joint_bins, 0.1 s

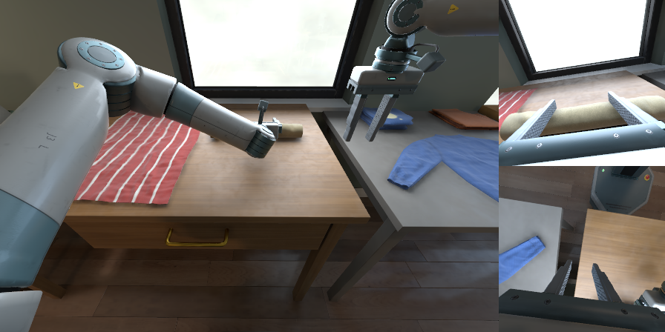R joints 136 43 -125 99 -59 85 45, 578 -297 932, 0 0 -100, 0 100 0, 50. L joints 109 6 -124 99 25 -75 -60, 805 -27 860, 97 -1 -26, -1 -100 0, 128. Torso joints 462. Base. Head 0 40. Camera 140 -1 1196, 76 0 -65, 0 -100 0

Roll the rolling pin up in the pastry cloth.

128 128 128 128 128 128 128 100 127 128 128 126 127 129 128 255 128 128 128 128 128 128
